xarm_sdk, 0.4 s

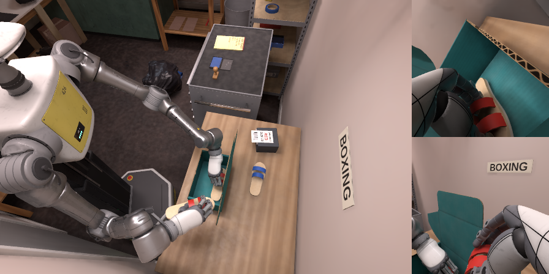R 532 -306 279, 20 61 -77, 96 3 27, 33, tips 15 26 134, 25 71 135, 6 78 137, -11 78 131. L 639 -138 37, 31 -21 -93, 36 93 -9, 39, tips 14 -21 134, 25 -77 135, 7 -75 135, -11 -81 131. Base. Camera 588 -522 1083, 1 52 -85, 99 -11 -6
right.set_servo_cartesian([532.2, -306.4, 278.6, 160.9, -35.5, 102.9])
right.set_gripper_position(268)
right.move_thumb(14.6, 26.0, 133.6)
right.move_index(24.7, 71.2, 135.3)
right.move_middle(5.5, 78.5, 136.7)
right.move_ring(-11.1, 78.3, 131.4)
left.set_servo_cartesian([639.2, -137.6, 37.4, -174.7, 21.3, 160.9])
left.set_gripper_position(318)
left.move_thumb(13.8, -21.0, 133.7)
left.move_index(25.0, -77.0, 135.1)
left.move_middle(7.2, -75.1, 135.2)
left.move_ring(-10.9, -81.0, 131.3)
base.move(0.0, 0.0, 0.0)

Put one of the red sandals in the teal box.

right.set_servo_cartesian([514.2, -320.7, 194.4, 163.3, -42.2, 88.9])
right.set_gripper_position(256)
right.move_thumb(14.5, 24.7, 134.5)
right.move_index(24.7, 72.2, 135.3)
right.move_middle(6.0, 73.3, 134.9)
right.move_ring(-11.3, 77.8, 131.7)
left.set_servo_cartesian([638.8, -137.5, 36.1, -174.8, 21.4, 160.9])
left.set_gripper_position(196)
left.move_thumb(10.6, -34.3, 131.0)
left.move_index(24.9, -71.1, 133.8)
left.move_middle(5.9, -71.0, 133.9)
left.move_ring(-11.0, -78.9, 130.9)
